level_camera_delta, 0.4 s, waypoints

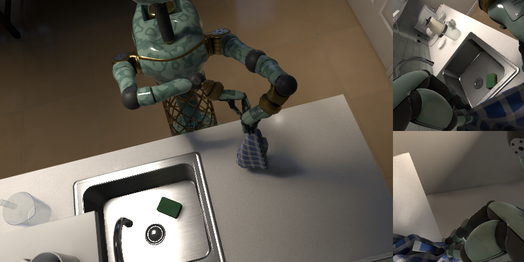R 42 1017 517, 31 80 -52, 95 -28 14, 0, tips 11 32 105, 18 41 105, 4 43 106. L 62 953 430, 5 99 -14, 95 0 32, 0, tips 15 -33 105, 19 -44 106, 4 -38 104. Camera 2182, -10 91 41, 99 11 0

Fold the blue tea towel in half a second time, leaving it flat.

R500500500t507533482i497478487m501487492 L500500500500500500501t502465480i497524487m501508495
